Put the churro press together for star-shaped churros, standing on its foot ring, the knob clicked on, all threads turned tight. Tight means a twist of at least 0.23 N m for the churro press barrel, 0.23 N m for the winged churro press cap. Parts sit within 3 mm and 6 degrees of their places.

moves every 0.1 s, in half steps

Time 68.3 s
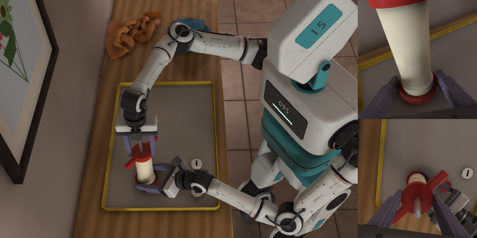C550 R458808467500600500600500498066e491740534 L456846468423550539545500589085e576823412

R499502502500516500500
hold
hold
R500502500500504500522 L500504500500496500519
hold
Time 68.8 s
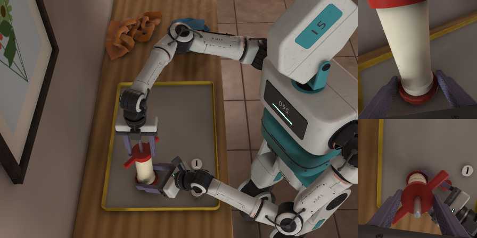C550 R458808467500600500600500495066e491740534 L455846468423550540546500589085e576822412

hold
hold
hold
hold
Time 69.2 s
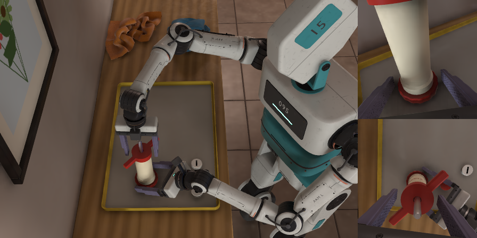C550 R458808467500600500600500493088e491740534 L456847468422550539544500590104e576823413

R500494500 L503496500
R498470499498488503500 L519488491500500497500
R498442499497472505500 L537478482497498493500
R499426504494454508500e512466518 L555468478496496488500
